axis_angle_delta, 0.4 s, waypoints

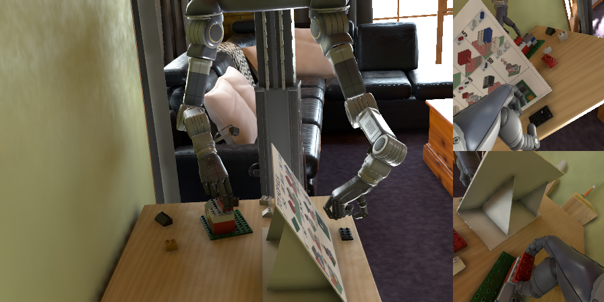R 510 -73 98, -5 11 -99, 89 45 0, 57, tips 15 10 125, 24 82 125, 7 82 125, -10 43 56, -22 42 51. L 519 275 48, 0 0 -100, -18 98 0, 26, tips 16 -19 106, 16 -75 108, 6 -43 74, -10 -40 66, -22 -39 60. Base. Camera 2005 337 777, -92 -24 -32, -23 97 -8

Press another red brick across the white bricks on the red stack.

right position: 0.0 0.1 -0.4; rotation: -0.05 0.12 -0.99 0.5; gripper: 4.3; thumb: 0.3 3.7 -0.8; index: -0.2 -1.8 -0.2; middle: -0.1 -1.7 -0.5; ring: 0.0 0.0 0.0; little: 0.1 -0.1 0.1
left position: 0.0 -0.1 0.0; gripper: 2.6; thumb: 0.0 0.0 0.0; index: 0.0 0.0 -0.1; middle: 0.0 0.0 0.0; ring: 0.0 0.0 0.0; little: 0.0 0.0 0.0
base: 0.0 0.0 0.0
